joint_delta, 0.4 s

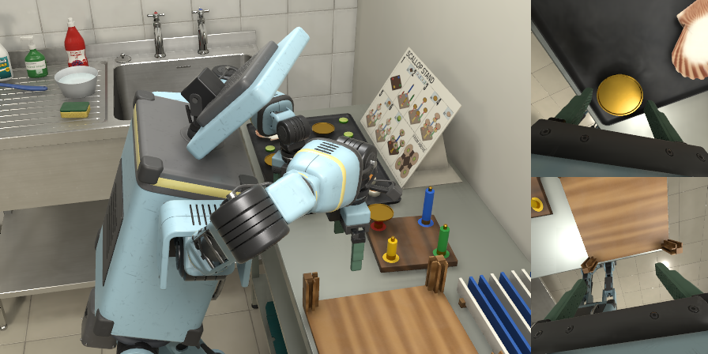R joints 12 134 32 124 136 -80 46, 333 -274 1190, 0 0 -100, 0 -100 0, 110. L joints 101 67 -89 135 82 -87 -60, 344 272 942, 0 -1 -100, 79 -61 0, 83. Torso joints 458. Base. Camera -22 -1336 2092, 15 82 -55, 98 -19 -1

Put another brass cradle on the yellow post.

L487497493495482511500500 B500500500
